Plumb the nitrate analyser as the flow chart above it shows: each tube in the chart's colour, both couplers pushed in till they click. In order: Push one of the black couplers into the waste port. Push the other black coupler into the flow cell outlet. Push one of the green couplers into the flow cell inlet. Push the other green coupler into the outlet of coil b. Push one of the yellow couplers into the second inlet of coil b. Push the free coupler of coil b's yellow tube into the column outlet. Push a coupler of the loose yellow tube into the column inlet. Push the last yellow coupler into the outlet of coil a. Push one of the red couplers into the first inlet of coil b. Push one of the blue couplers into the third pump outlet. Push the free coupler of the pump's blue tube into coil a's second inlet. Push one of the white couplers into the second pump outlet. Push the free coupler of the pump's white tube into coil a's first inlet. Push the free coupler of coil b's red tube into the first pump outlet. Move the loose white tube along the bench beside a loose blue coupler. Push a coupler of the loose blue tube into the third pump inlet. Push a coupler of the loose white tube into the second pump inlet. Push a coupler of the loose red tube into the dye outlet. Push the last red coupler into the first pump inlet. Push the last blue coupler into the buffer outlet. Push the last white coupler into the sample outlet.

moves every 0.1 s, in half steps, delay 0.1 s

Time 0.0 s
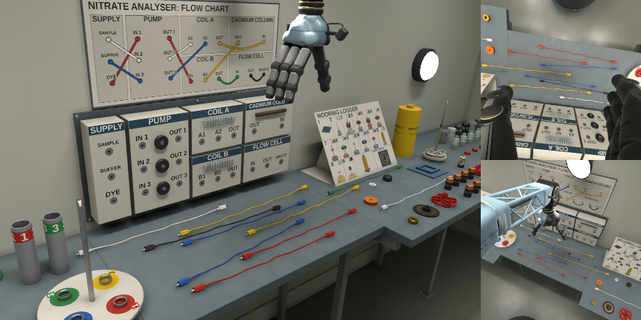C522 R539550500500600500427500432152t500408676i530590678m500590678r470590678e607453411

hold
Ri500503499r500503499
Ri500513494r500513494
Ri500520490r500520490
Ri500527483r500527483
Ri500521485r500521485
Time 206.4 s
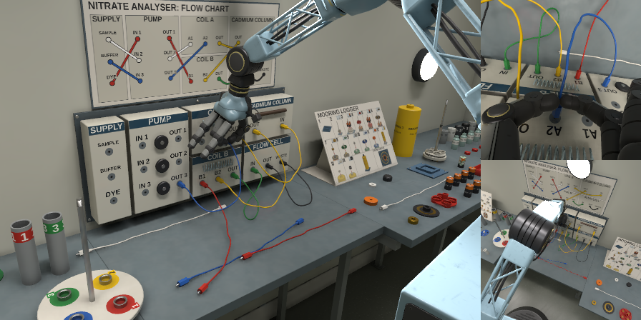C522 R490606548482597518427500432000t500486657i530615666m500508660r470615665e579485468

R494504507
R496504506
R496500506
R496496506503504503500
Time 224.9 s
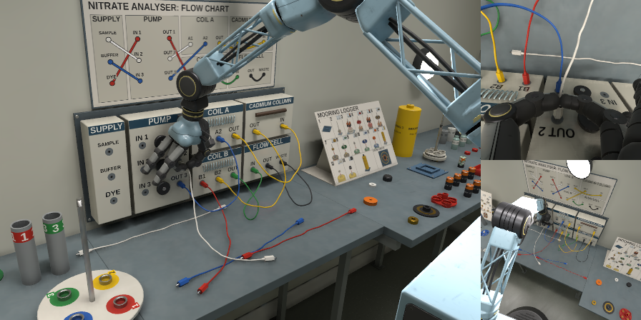C522 R460619527486597518423500436000t500487658i530615664m500508661r470615665e551493458

R494486507512496512500r500501499
R492486510511496510500
R489492514t500505497m500493496
R484496518t500506497i500501499m500492496
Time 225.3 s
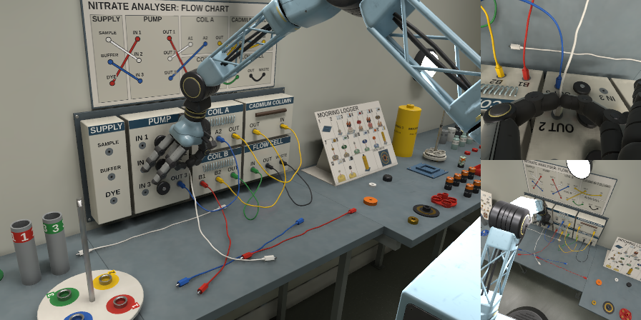C522 R459618528480595523424500435000t500486659i530617664m500508661r470616664e552490456

R483494521t500507496m500491495r500499501
R480492524i500500499m500490495
R481494522t500508495i500498501m500489494r500498501
R480492523
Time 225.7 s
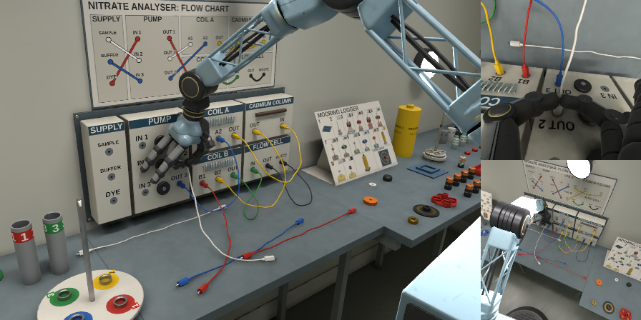C522 R458618529481596522424500435000t500486659i530616664m500508660r470616664e552492457

R482492519t500509495i500498502m500488493r500499501
R490494511
R498494501t500510494i500497502m500486492r500498501
R500496500
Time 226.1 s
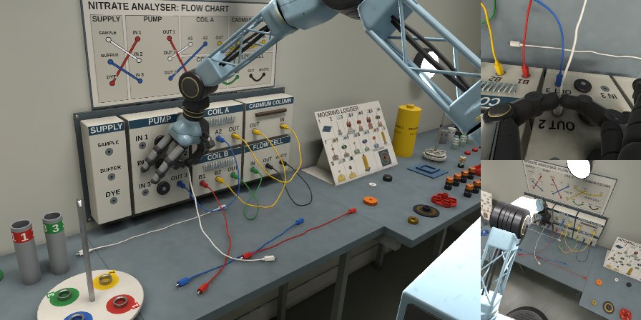C522 R458618529481595523424500435000t500486659i530614665m500508660r470614665e552490456

hold
Rt500511493i500499501m500484490r500499501
hold
R500500500
Rt500512493i500498501m500482489r500498501
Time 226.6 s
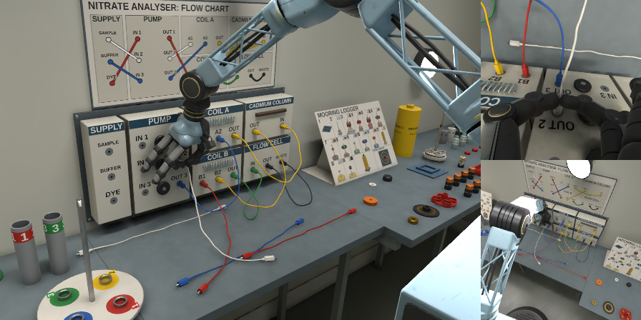C522 R458618529480595523424500435000t500486659i530612667m500508660r470612667e552490456

hold
Rt500513492i500498501m500481488r500498501
Rr500499501
Rt500510493i500502499m500486490r500502499
Rt500501497i500509494m500498496r500509494
Rt500494499i500513490m500509499r500513490
Rt500493500i500512491m500511500r500512490
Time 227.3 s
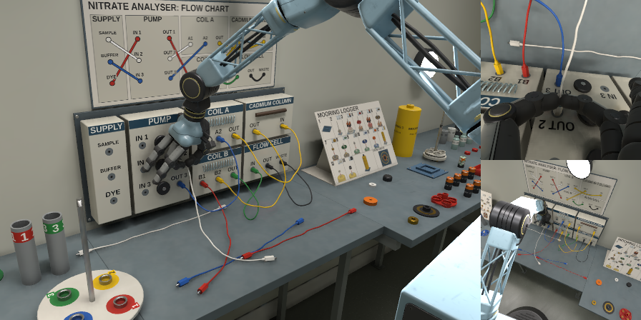C522 R458618529480595523424500435000t500486658i530615665m500509660r470615665e552490456

Rt500493500m500511501
Rt500496500m500505501
Rt500499500
hold
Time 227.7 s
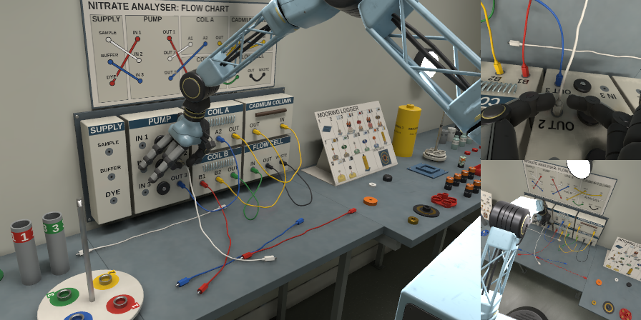C522 R458618529480595523424500435017t500479658i530624657m500519660r470624657e552490456

hold
Rm500499500
R503488497
R507472490
R521454475496512502500
R538448458492528502500
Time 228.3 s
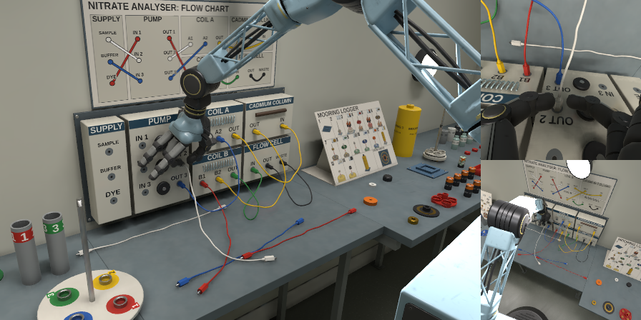C522 R460613526480595523423499437016t500479658i530624657m500518660r470624657e554486454

R555456444486550502500
R568472433482566504500
R575486432481576502500
R574490435481580502500
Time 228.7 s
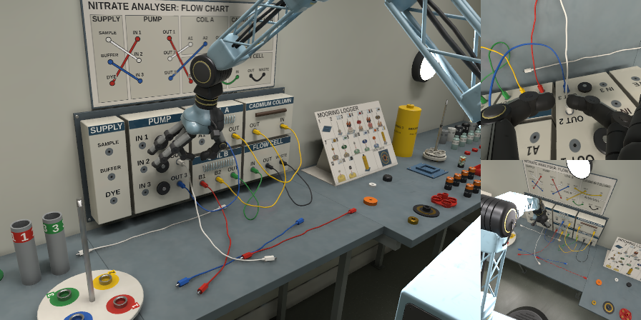C522 R473607514487597520404492475016t500479658i530624657m500518660r470625656e558474442

R569498439483580501500
R567506445485580500500
R565514446488582497500
R562522447489582496500
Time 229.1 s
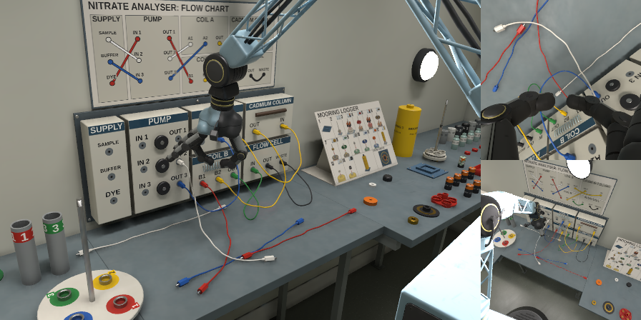C522 R488607502495599515406491533016t500479658i530624657m500518660r470625656e558467431

R558530449491580495500
R559536451491580495500
R557542452495582494500
R555548452497582495500
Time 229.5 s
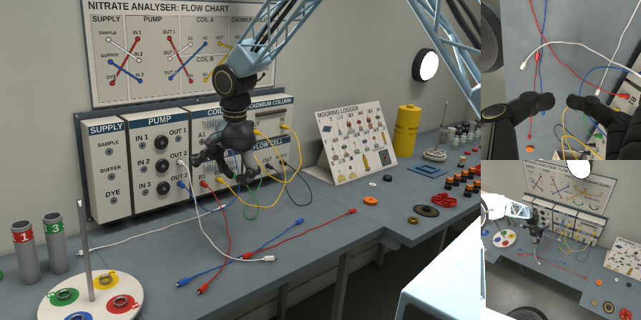C522 R500614492505599509440496580016t500479658i530624657m500518660r470625656e554466424

R553558453499580494500
R556566454500580491500
R552578456502578490500
R546588457505572491500
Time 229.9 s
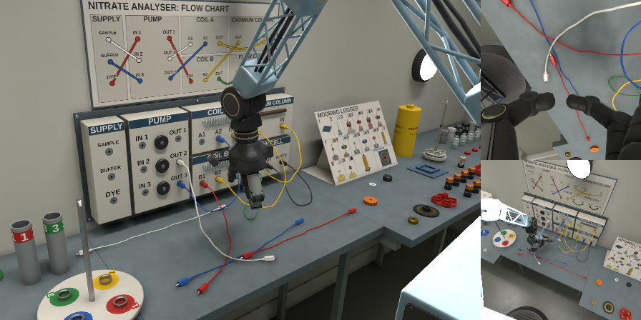C522 R512628482514599504493497600016t500479658i530624657m500518660r470625656e544470419

R536594468504548494500
R527592478503522497500
R516574488499506498500
R507550492
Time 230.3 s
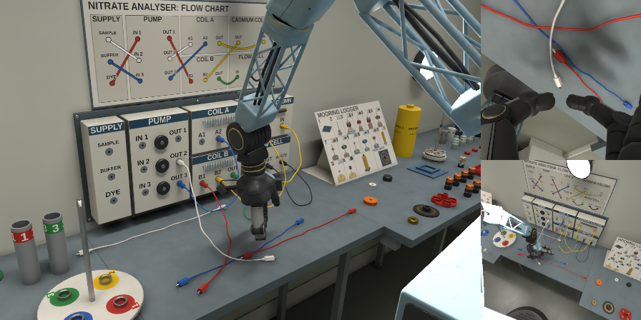C522 R518646477518598502516495599016t500479658i530624657m500518660r470625656e534480422

R501526497500500500500
hold
hold
hold
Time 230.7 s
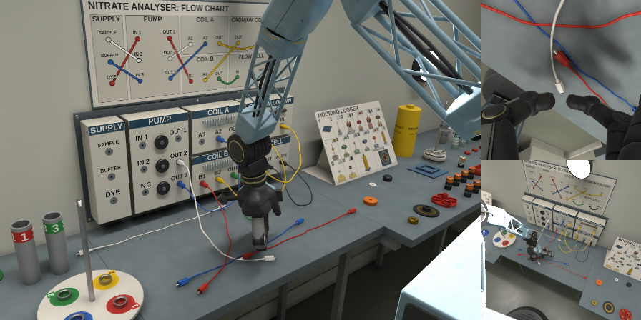C522 R518649477518598502516495599016t500479658i530624657m500518660r470625656e533482423

R499506498
R497516497
R496534495501502502500
R495546494
R497554493
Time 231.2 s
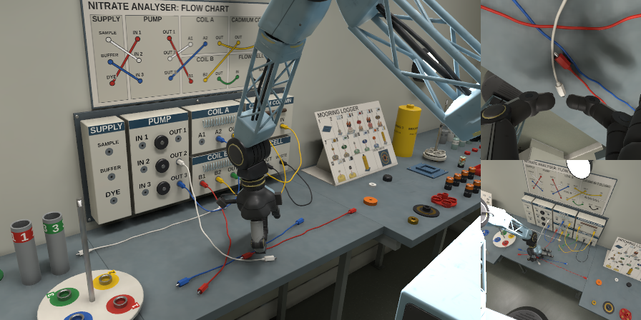C522 R517654476518598502516495599016t500479658i530624657m500518660r470625656e530486424

R497552495
R498540496
R499526498
hold
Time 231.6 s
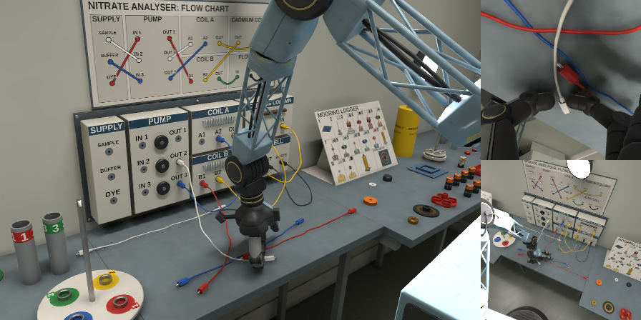C522 R516663475518598502516495599016t500479658i530624657m500518660r470625656e526492427

hold
hold
Rt500502501m500496500
Rt500504501m500495500
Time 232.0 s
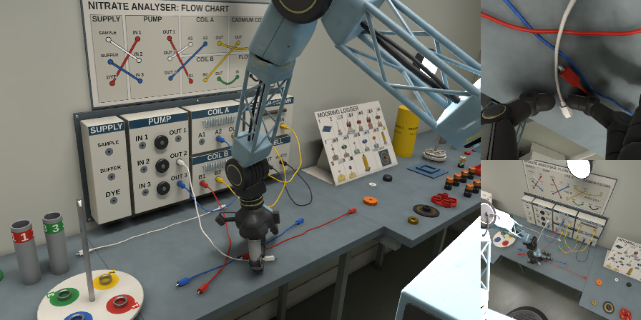C522 R516664475518598502516495599015t500480657i530624657m500518660r470625656e526492427

R501502502m500495500
Rt500504501m500495500
Rt500503500m500495500
Rt500503501m500495500
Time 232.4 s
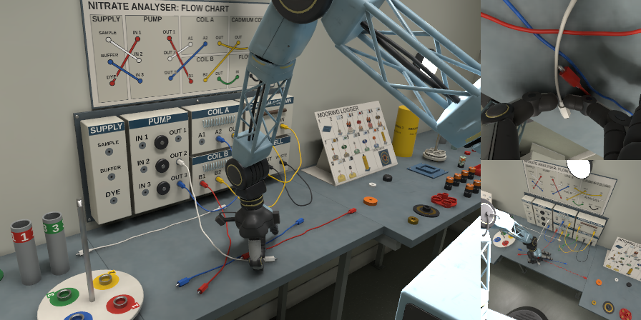C522 R516664475518598502516495599004t500484657i530624657m500512660r470625656e526492428

Rt500503501m500495500
Rt500504501m500500499
Rt500501500m500501499
Rt500502498i500498502m500493496r500499502
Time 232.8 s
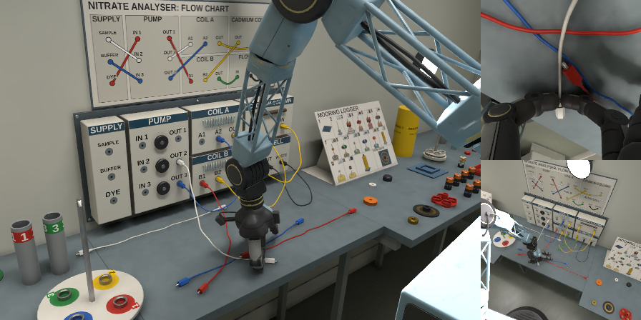C522 R516664475517598502516495599000t500487658i530624657m500510661r470625656e526492427

Ri500497503m500492497r500498502
Rr500496504
Rr500495504
Rr500496504
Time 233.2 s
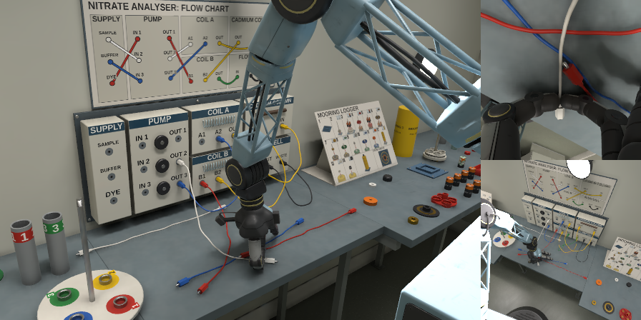C522 R516664475518598502516495599000t500486657i530622660m500509660r470622659e526492428

R500498500
R500490500r500498501
R500474500r500501499
R501458502i500499501r500500499
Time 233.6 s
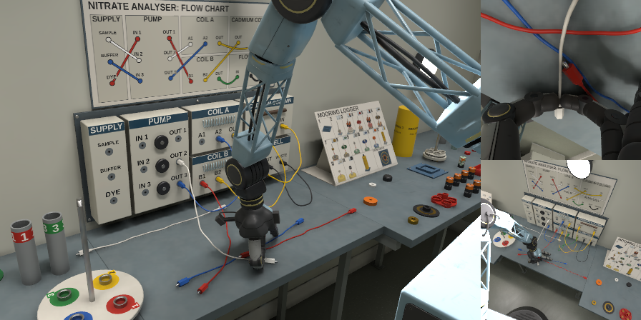C522 R516663475518598502516495599000t500486657i530621660m500508660r470618663e527491426

R502458499r500498501
R500468500i500498501r500497503
R500480500
Ri500499501r500498502
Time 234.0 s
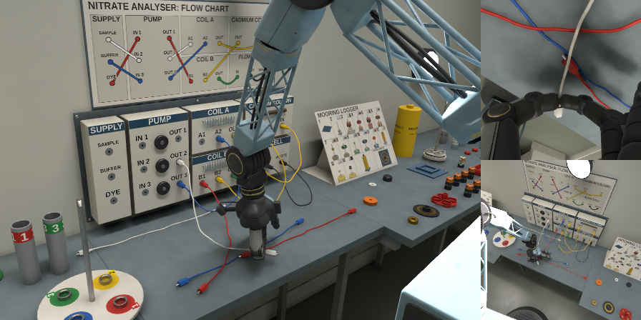C522 R516656475517598502517495598000t500486657i530619662m500508660r470618663e530486424

Ri500496503r500501499
hold
Ri500499501r500502499
R500496500i500499500r500499500
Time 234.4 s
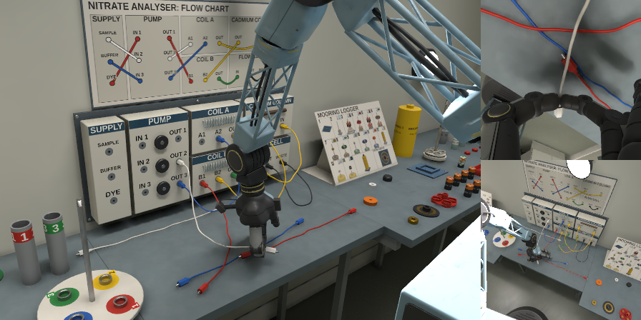C522 R516655475518598502516495598000t500486657i530615665m500508660r470618663e530485424

R500484500r500499500
R498466501500498500500i500499500r500501499
R493438503499484503500
R483416510498466505500
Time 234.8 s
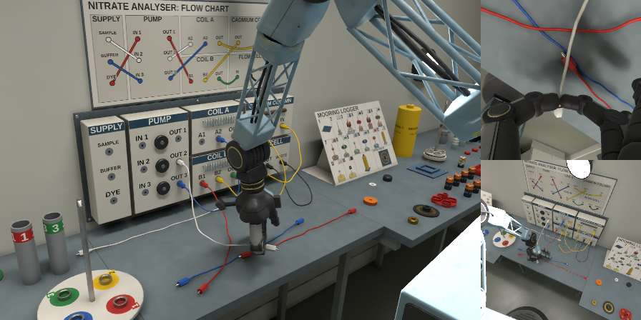C522 R516650475518598502515495599000t500486657i530615665m500508660r470614666e534481421

R473404517496446506500r500505496
R464404521496430506500
R455412527498422505500i500501500
R450422534498420505500i500501499r500504497
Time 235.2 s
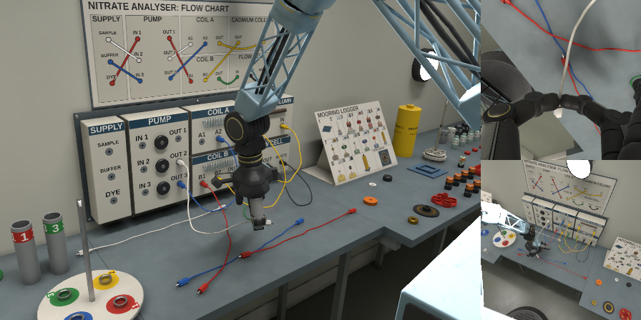C522 R510631479511599506474497596000t500486657i530615664m500508660r470616664e547469420

R449434541500420504500i500501499
R448444549502420504500i500501499r500503497
R448450550504420505500
R448456550505418502500r500501499
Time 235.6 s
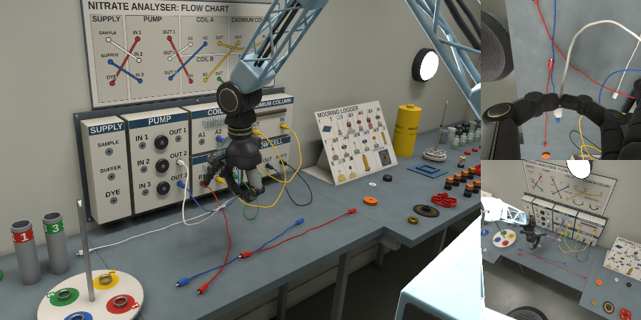C522 R499618487503599511426495567000t500486657i530617663m500508660r470619662e556465425

R449458552507418501500i500501500r500498501
R446460556510420502500
R446462560512420501500
R445464563513420499500i500501499
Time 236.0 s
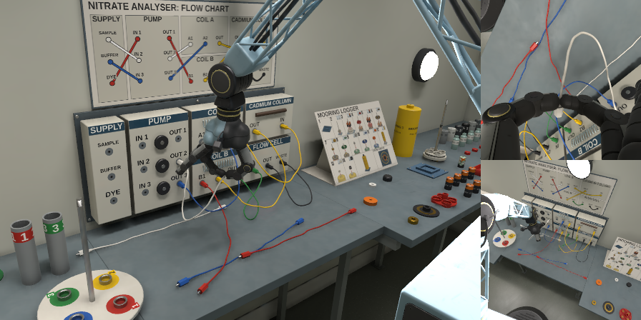C522 R487609499494599516401492514000t500486657i530618662m500508660r470617663e561466433

R447466571514420498500i500502498
R449468581517422499500
R464478594516428497500i500499501
R481490601516438497500
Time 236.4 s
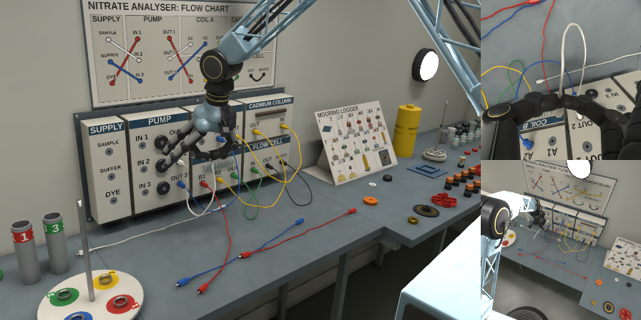C522 R476602514486597520409496458000t500486657i530620661m500508660r470617663e564472445

R508508598511460499500
R528518584i500501499
R531520558503496501500
R522516534
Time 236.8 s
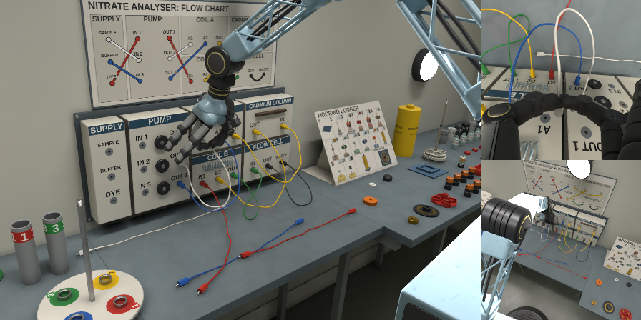C522 R478604533482596522422500438000t500486657i530619662m500508660r470617663e568479456

R512508512i500499501
Ri500497502r500499501
Ri500498502
Rr500498502
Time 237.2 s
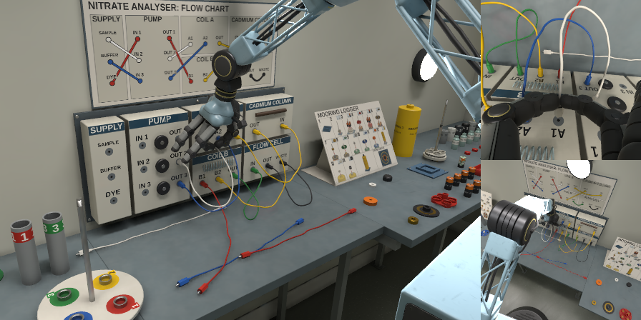C522 R480605536482596523422500437000t500486657i530617663m500508660r470617663e569479457

Ri500499501
R500500500i500501499
R496500506501500502500
R491498513502498504500
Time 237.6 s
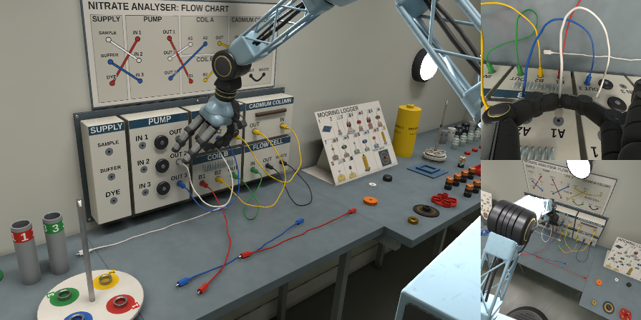C522 R480605536482596523422500437000t500486657i530618663m500508660r470615664e569479457

R489500514501496502500i500499500
R490504511i500498501
R491506509i500497502
R493506508
